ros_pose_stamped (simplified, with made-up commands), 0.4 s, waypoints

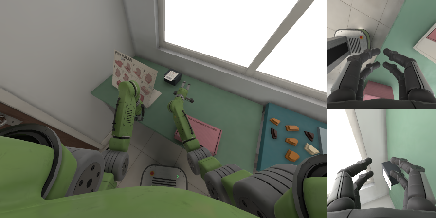R 704 -93 925, 91 -28 -30, -25 20 -95, 42, tips 18 -29 147, 18 29 147, -18 29 147, -18 -29 146. L 428 195 923, 0 0 -100, 100 -1 0, 6, tips 18 11 146, 18 -11 146, -18 -11 146, -18 11 146. Base. Head 6 58. Camera 106 7 1560, 52 6 -85, 11 -99 0
right_pose: {position: {x: 0.7044, y: -0.0934, z: 0.9246}, orientation: {x: -0.442, y: 0.673, z: -0.455, w: 0.380}}
right_gripper: {position: 0.0417}
right_thumb: {thumb_x: 0.0183, thumb_y: -0.0291, thumb_z: 0.1466}
right_index: {index_x: 0.0184, index_y: 0.0285, index_z: 0.1466}
right_middle: {middle_x: -0.0184, middle_y: 0.0290, middle_z: 0.1467}
right_ring: {ring_x: -0.0184, ring_y: -0.0288, ring_z: 0.1463}
left_pose: {position: {x: 0.4279, y: 0.1953, z: 0.9227}, orientation: {x: 0.710, y: 0.705, z: -0.002, w: 0.001}}
left_gripper: {position: 0.0062}
left_thumb: {thumb_x: 0.0184, thumb_y: 0.0113, thumb_z: 0.1463}
left_index: {index_x: 0.0184, index_y: -0.0109, index_z: 0.1461}
left_middle: {middle_x: -0.0184, middle_y: -0.0105, middle_z: 0.1461}
left_ring: {ring_x: -0.0184, ring_y: 0.0113, ring_z: 0.1462}
base: {forward: 0.0000, left: 0.0000, turn_left: 0.000}
head: {pan: 0.106, tilt: 1.011}

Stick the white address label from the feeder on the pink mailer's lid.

right_pose: {position: {x: 0.7022, y: -0.0916, z: 0.9266}, orientation: {x: -0.439, y: 0.675, z: -0.453, w: 0.381}}
right_gripper: {position: 0.0429}
right_thumb: {thumb_x: 0.0183, thumb_y: -0.0294, thumb_z: 0.1469}
right_index: {index_x: 0.0184, index_y: 0.0288, index_z: 0.1466}
right_middle: {middle_x: -0.0184, middle_y: 0.0288, middle_z: 0.1469}
right_ring: {ring_x: -0.0184, ring_y: -0.0291, ring_z: 0.1467}
left_pose: {position: {x: 0.4257, y: 0.1970, z: 0.9227}, orientation: {x: 0.710, y: 0.705, z: -0.001, w: 0.002}}
left_gripper: {position: 0.0067}
left_thumb: {thumb_x: 0.0184, thumb_y: 0.0109, thumb_z: 0.1463}
left_index: {index_x: 0.0184, index_y: -0.0112, index_z: 0.1462}
left_middle: {middle_x: -0.0184, middle_y: -0.0112, middle_z: 0.1461}
left_ring: {ring_x: -0.0184, ring_y: 0.0115, ring_z: 0.1462}
base: {forward: 0.0471, left: 0.0248, turn_left: 0.142}
